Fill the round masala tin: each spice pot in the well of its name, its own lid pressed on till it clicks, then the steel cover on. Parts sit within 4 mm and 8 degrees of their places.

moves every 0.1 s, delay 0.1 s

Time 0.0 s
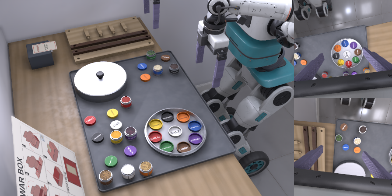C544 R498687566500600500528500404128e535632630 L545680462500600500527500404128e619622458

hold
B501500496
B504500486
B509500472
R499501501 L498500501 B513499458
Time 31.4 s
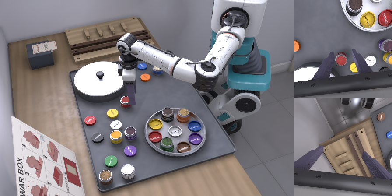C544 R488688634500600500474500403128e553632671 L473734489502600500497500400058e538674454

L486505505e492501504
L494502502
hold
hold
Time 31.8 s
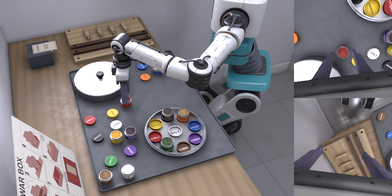C544 R489687634500600500474500403128e553632671 L470734490500600500497500400058e536674455

hold
hold
L500509500
L499517499
L499516499
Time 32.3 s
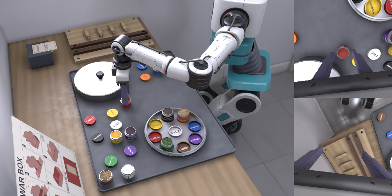C544 R489687634500600500474500403128e553632671 L470738490500600500497500400058e536675455

L500510500500500501460
L500506500500500501460
L500503500500500500460
hold
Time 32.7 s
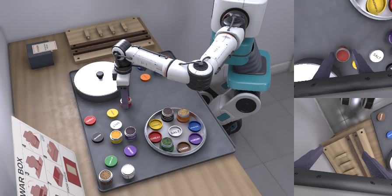C544 R489687634500600500474500403128e553632671 L470741490500600500497500400046e537675455

L500500500500500500460
L500500500500500500490
L500500500500500500490
L500500500500500500490
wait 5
L501492500
L502483498
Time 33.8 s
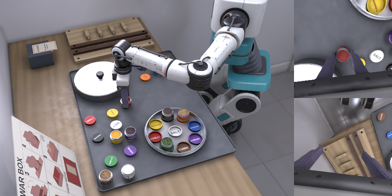C544 R488687634500600500474500403128e553632671 L470741490500600500496500400045e537675455

L506475490
L513471480
L521475470
L526482462
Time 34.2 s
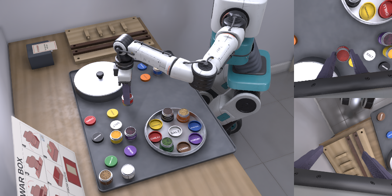C544 R488688634500600500474500403128e553632671 L474730484499600500496500400045e544673451

L528490458
L528497457
L529500457
L529501458
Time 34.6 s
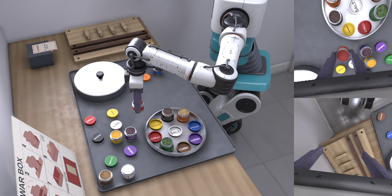C544 R488687634500600500474500403128e553632671 L487726465499600500496500400045e561672445

L527503460e532501493
L525504463e527503496
L518505472
L511505483
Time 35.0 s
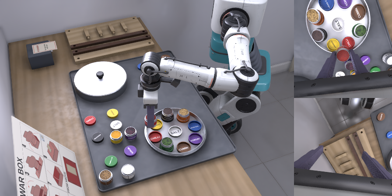C544 R488687634500600500474500403128e553632671 L498728448499600501497501400045e573673443

L505503492
hold
L500500500
hold
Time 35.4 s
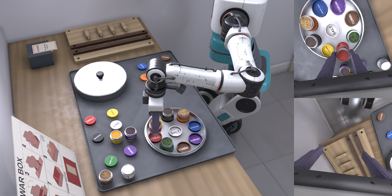C544 R488687634500600500474500403128e553632671 L500729445500600500496500400045e575673443

L500502501
L500510501
L500517500
L499518500
L500517500
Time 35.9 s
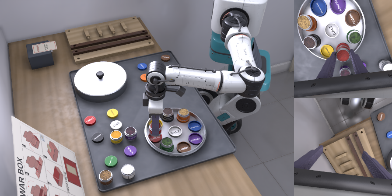C544 R488687634500600500474500403128e553632671 L500734445500600500497500400045e575672443

L500513500
L500509500
L500506500
L500506500
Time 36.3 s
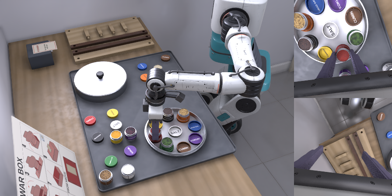C544 R488687634500600500474500403128e553632671 L500740445500600500497500400045e575672443

hold
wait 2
L500502500500500500513
hold
hold
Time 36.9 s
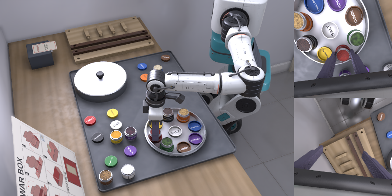C544 R489687634500600500474500403128e553632671 L500740445500600500497500400045e575672443

hold
hold
hold
L500496500
L500489500
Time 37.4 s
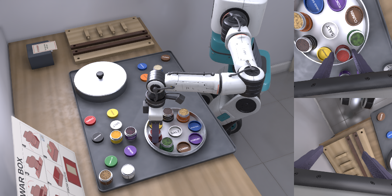C544 R489687634500600500474500403128e553632671 L500741445500600500497500400058e576672443

L497480500500498500500
L491474500500495500500
L481478499500491500500
L468488498500487499500
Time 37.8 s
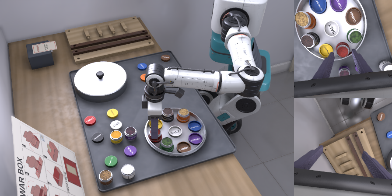C544 R489687634500600500474500403128e553632671 L497731445499600500502500400058e571672443

L458496497500484499500
L452499497500483500500
L452503497499483501500
L454508497499483501500
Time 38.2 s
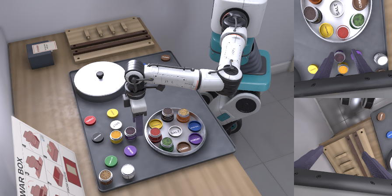C544 R488687634500600500474500403128e553632671 L478729444500600501526501404058e550673448

L461511497499485500500
L473511497499488500500
L486508498499493501500
L495504499
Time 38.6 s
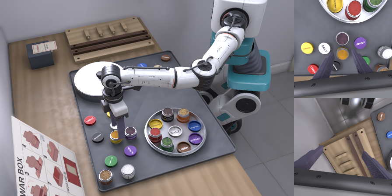C544 R488688634500600500474500403128e553632671 L464734443501600500546500411058e537674455

hold
hold
hold
L499509499500499500500e501499499
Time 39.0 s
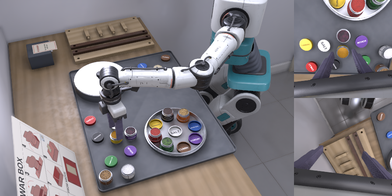C544 R488687634500600500474500403128e553632671 L463734443500600500546500411058e537674455

L499517499e501500499
L499516500
L499510500500500501460
L500505500500500501460
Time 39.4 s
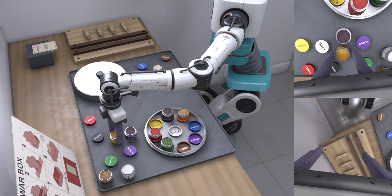C544 R488688634500600500474500403128e553632671 L463741443500600500547500412058e537675455

L500502500500500500460
L500501500500500500460
L500501500500500500490
L500501500500500500490
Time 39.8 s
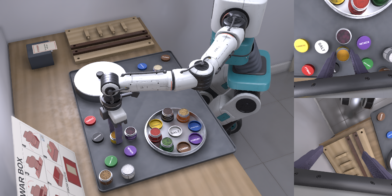C544 R489687634500600500474500403128e553632671 L463741443500600500547500412045e537675454

L500501500500500500490
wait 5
L500493500
L500484500
L500475500
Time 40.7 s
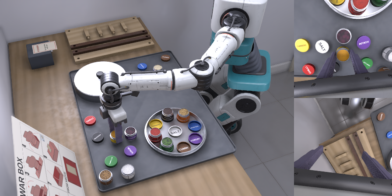C544 R488687634500600500474500403128e553632671 L463736443500600500547500412045e537674454

L500470500
L501474500
L504481502
L512490506500498499500
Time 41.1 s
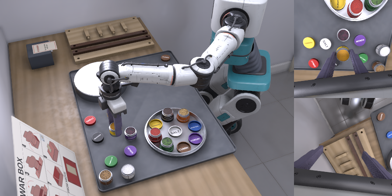C544 R488687634500600500474500403128e553632671 L464727443499600500547500412045e537672454

L522497511500495499500
L533500516500494500500
L541500520501494500500
L545500522501494500500
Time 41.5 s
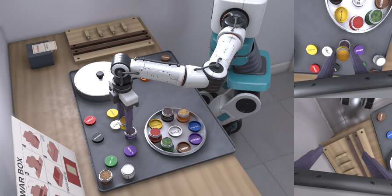C544 R488687634500600500474500403128e553632671 L477726449499600499554499416045e551673447

L545501522501494499500
L544503521502494499500
L540505519502494499500e534501493
L529506515501495499500e524503496
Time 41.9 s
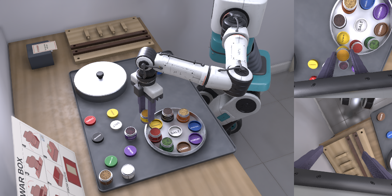C544 R489687634500600500474500403128e553632671 L496727458499600499562500421045e569673443

L517505510501497499500
L508503505
hold
hold
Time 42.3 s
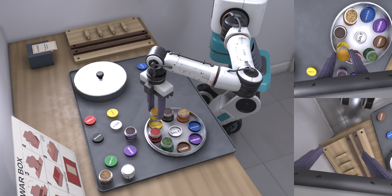C544 R488687634500600500474500403128e553632671 L501729461500600500564500423045e573673443

hold
L500510500
L501519500
L501520499
L500516500
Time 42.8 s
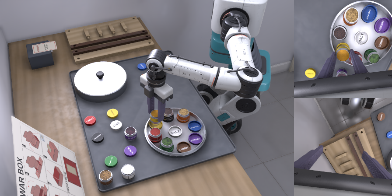C544 R488687634500600500474500403128e553632671 L501735461500600500564500423045e574673443

L500512500
L500509500
L500507500
L500506500
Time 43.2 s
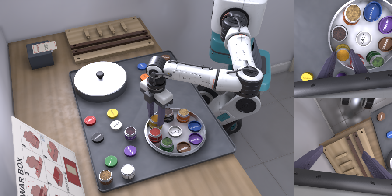C544 R488687634500600500474500403128e553632671 L501739461500600500564500423045e574673443

hold
L500502500
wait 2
L500502500500499500513
hold
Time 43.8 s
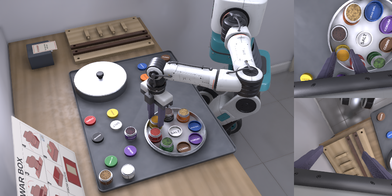C544 R489687634500600500474500403128e553632671 L501740461500600500564500423045e574673443

L500502500500500500500
hold
hold
hold
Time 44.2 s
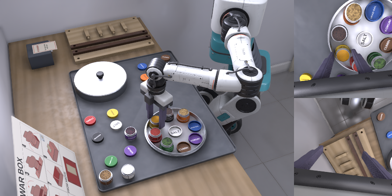C544 R488688634500600500474500403128e553632671 L501741461500600500564500423058e574673443

L500495500
L500488500
L499483500
L498480499
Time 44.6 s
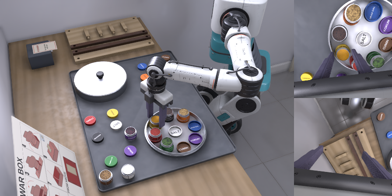C544 R488687634500600500474500403128e553632671 L501737461500600500564500423058e574672443

L492484495499498501500
L483492490497495503500
L474498485497493503500
L467500481497492503500
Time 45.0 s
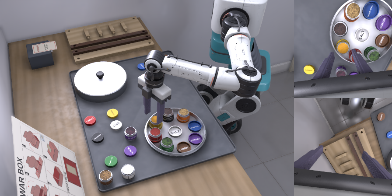C544 R489687634500600500474500403128e553632671 L496732458497600497568500427058e569672443

L464502480496493504500
L465504479495493504500
L471505482496493503500
L480505488497495503500
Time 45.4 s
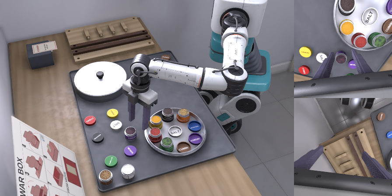C544 R488687634500600500474500403128e553632671 L480733449493599492576500435058e558673445

L489504494498497502500
L496501497
L499500499499500501500
hold
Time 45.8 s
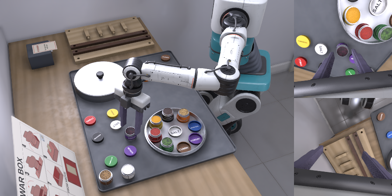C544 R488687634500600500474500403128e553632671 L476734446492599489579500438058e556673446

hold
L500509501
L500518501
L500517500
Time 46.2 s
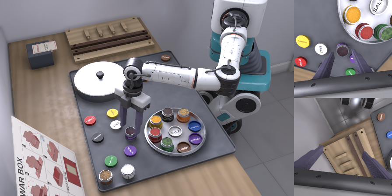C544 R489687634500600500474500403128e553632671 L476737447491599489579500438058e557673446

L499510500500500500460
L500505500500500500460
L500503500500500500460
L500501500500499500460
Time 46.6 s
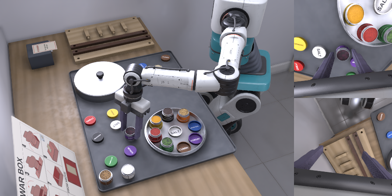C544 R488687634500600500474500403128e553632671 L476741447491599489579500438044e557673446

L500501500500500500490
L500501500500500500490
L500501500500500500490
hold
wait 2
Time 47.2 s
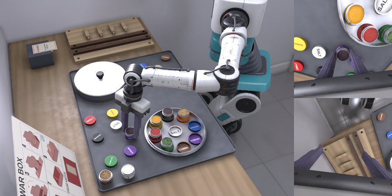C544 R489687634500600500474500403128e553632671 L476741447491599489579500438044e557673446

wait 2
L500493500
L501484500
L506475500500499500500
L513471499500498500500
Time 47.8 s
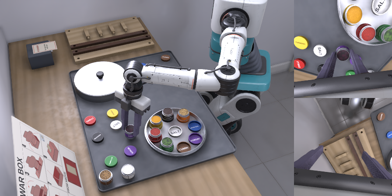C544 R488687634500600500474500403128e553632671 L478733447491599488579500439044e558673445

L527474498500497500500
L540481497501496500500e534502493
L548490497501495500500e542504494
L552497496500495499500e546504496
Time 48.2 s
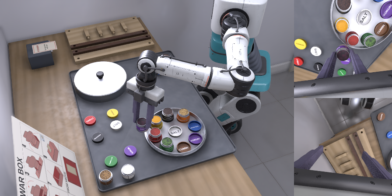C544 R489688634500600500474500403128e553633670 L493726445491599488583501444044e572673443

L553500496500496499500e549502499
L553501497501496499500e550503504
L553501497501495499500e550505508
L553500496500495499500e551505512
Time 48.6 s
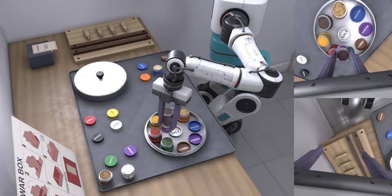C544 R488688634500600500474500403128e553633671 L517726443492599488586500450044e595675444

L551502497500496499500e547507515
L546505497501496499500
L533506498501496499500
L520505499500497500500
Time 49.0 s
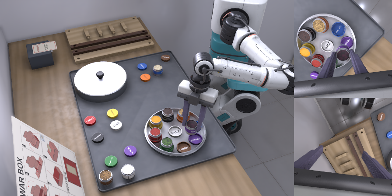C544 R489687634500600500474500403128e553633671 L536727442493599488589500455044e614677451

L509503499
hold
hold
L500510500
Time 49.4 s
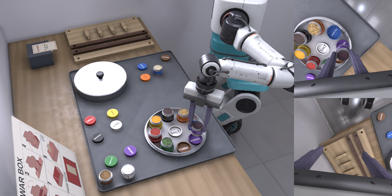C544 R488687634500600500474500403128e553633671 L539728442493599487590500456044e616678453

L500519500
L500519499
L499516499
L500512500
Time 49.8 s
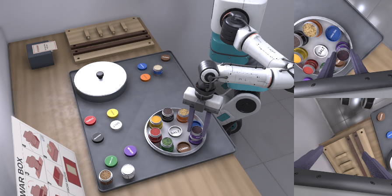C544 R489687634500600500474500403128e553633671 L539736442494599487590500456044e617678453

L500509500e501505501
L500507500
L500506500
hold
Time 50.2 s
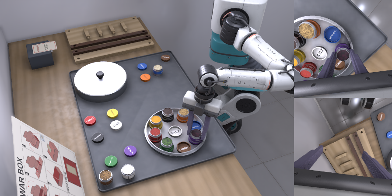C544 R488687634500600500474500403128e553633671 L539740442493599487590500456044e618680453

hold
hold
L500502500500500500514
hold
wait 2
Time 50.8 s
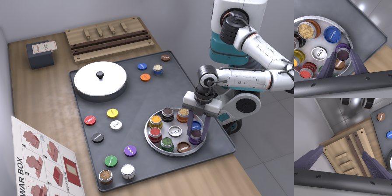C544 R489688634500600500474500403128e553633671 L539740442494599487590500456058e618680453

hold
hold
L500496500
L500488500
L499482500
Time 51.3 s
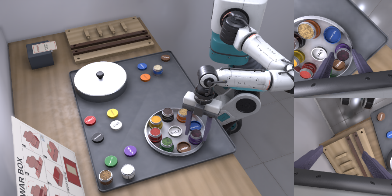C544 R488687634500600500474500403128e553633671 L539738442493599487590500456058e618679453

L498480499
L490484495499501500500
L480493488497503501500e483500491
L469499482496505502500e475501488
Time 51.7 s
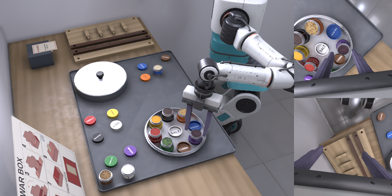C544 R489687634500600500475500403128e553632671 L535731440493599486589500455058e613678451

L460500478496505502500e467497485
Re500501499 L455499476495504502500e463497486
L453499475495505503500
L453500474495505504500
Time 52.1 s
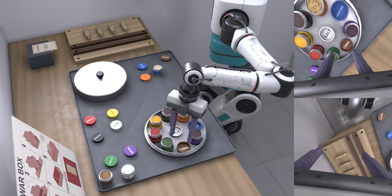C544 R488687634500600500474500403128e553632671 L517731430489597480586500449058e597676445

L454500474495505503500
L454499475495505503500
L453499474495504504500
L453500474496504504500
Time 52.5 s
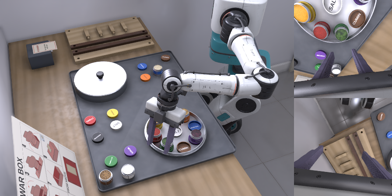C544 R488688634500600500474500403128e553632671 L497731419483595475582500442058e580674443

L454500474495505504500
L454499474495505504500
L453499475495505504500
L454500475495505504500
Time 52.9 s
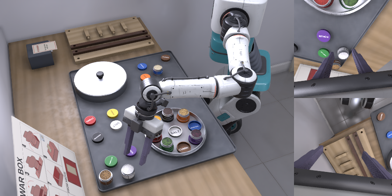C544 R489687634500600500474500403128e553632671 L476731408477593472577500437058e562673444

L456502476495505504500
L464504480496504504500
L476505486496503503500
L487503492497502502500
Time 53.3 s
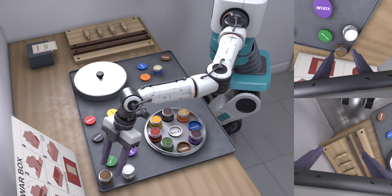C544 R488688634500600500474500403128e553632671 L458733399470590468573500432058e547673449

L495501496
hold
hold
hold
hold
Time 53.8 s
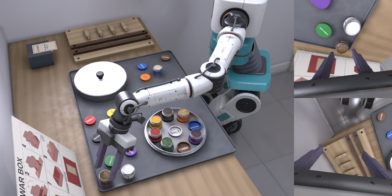C544 R488687634500600500474500403128e553632671 L456733398469589467572500431058e546674450

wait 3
L500509500
L500517500
L499516500
L499510501500500501460
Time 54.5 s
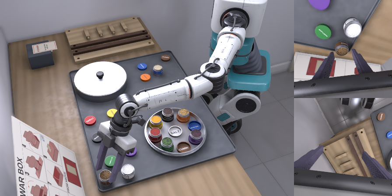C544 R488687634500600500474500403128e553632671 L456738397469589467572499431058e546675450

L500505501500500501460
L501503500500500500460
hold
L500500500500500500460
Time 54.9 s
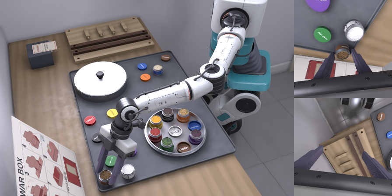C544 R489687634500600500474500403128e553632671 L456740398468589467572500431045e546675449

L500500500501500500490
L500500500501500500490
L500500500500500500490
hold
